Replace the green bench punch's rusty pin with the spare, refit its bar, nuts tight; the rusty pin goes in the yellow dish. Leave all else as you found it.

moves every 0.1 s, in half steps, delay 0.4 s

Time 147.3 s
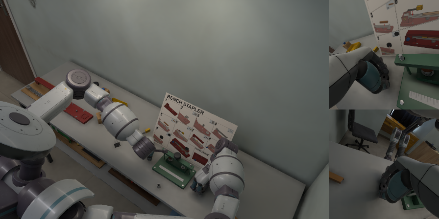C546 R550814415500600500413499450021t523537653i534579655m509578655e544739330 L481815464500600501509501400021t522463653i535423655m509422654e397720498

Rt499485501m500505501 Lt499510500i499493499m500497500
Rt499487500i501501500m500501500 Lt499507500i500500501
Lt499505501i500503501
Rt499494500 Lt500503501
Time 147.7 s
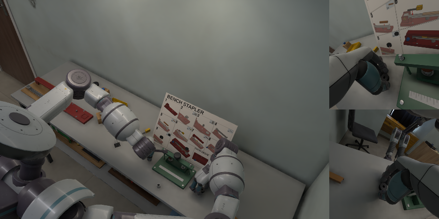C546 R550815415499600500413499450031t522533652i533585655m509585654e544739330 L481815464500600501508501400031t522468653i534417655m509416654e397720498

Rt499497501i500499500 Lt500500501
Rt499498501
Rt499500501 Lt501494499i500504499m500503499
Lt501488499i499506499m500505499
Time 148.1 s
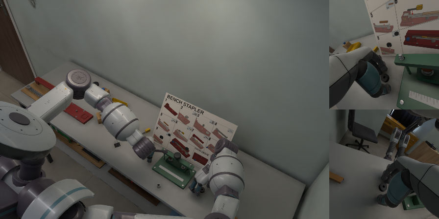C546 R550815415500600500413500450050t521520653i534591655m509590654e544739330 L481815464500600501508501400044t521476652i534411655m509413654e397720498

Rt500501501 Lt501485497i499507498m500506498
Rt500502500 Lt500500501i500496501m500497501
Rt500503500 Li501495501m500496501
Rt500503500 L502502500t499508502
Rt500504500 Lt499507501
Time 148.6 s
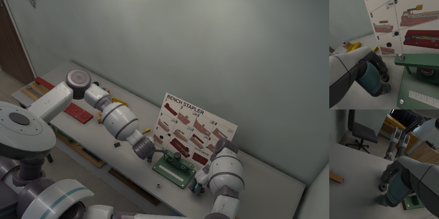C546 R550814415500600500413500450050t521520653i534590655m509590654e544739329 L481815464500600501508501400036t522472653i533416654m509415653e397720498

Lt499507501
Rt500505500 Lt499507501
R500490500 L500490500
R500470500500502502500t500506499 L498470500t500506501
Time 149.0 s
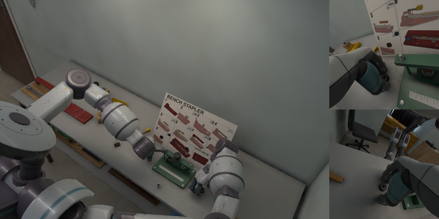C546 R550814415500600500413500450049t521521654i534590655m509590654e544739330 L481815464500600501509501400034t522468653i534413655m509413654e397720498

R500438502500518502500t500503499 L488442502502508498500t500502500e476456511
R498412500500542500500 L469418506505520495500t501498500e451436522
R498392498500566500500t500499500e500462441 L450400511510536489500t500497500e419416536
R496386497500584500500e496456423 L435394516514548486500t500497500e382412535
R491386509500592500500 L440392514521560481500e368412535
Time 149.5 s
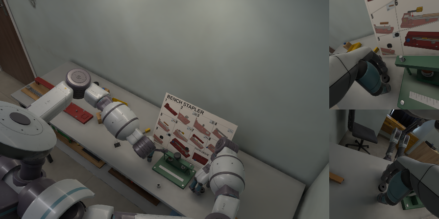C546 R550812415500600500413500450044t521526654i534590655m509590654e544738329 L481813464500600501508501400041t521474654i534413655m509413654e396719498

R475402519500594500500 L448406509527570477500e361426528
R453432546500590500500 L469428504527566477500e381452518
R430468571502586500500 L484456500522550483500e414478513
R413494591502580502500 L496480499512528489500e451496508
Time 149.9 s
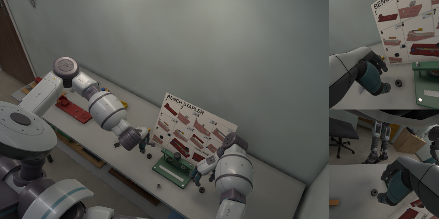C546 R550792415500600500401500489043t521526653i534590655m509590654e544731319 L473794466507600506486507401039t521472654i534413655m509413654e381703503

R408506597504576503500 L502496502504512497500e479500503
R409514593504572503500
R414516587504568501500
R433528566504550501500
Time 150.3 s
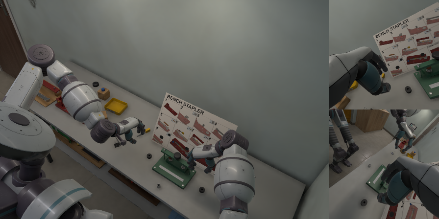C546 R542778423501600499413502549044t521526653i534590655m509590654e543726307 L466778467527595517449529419038t521472654i534413655m509413654e358692507

R458542539506528501500
R486550514
R498544502
R500528500
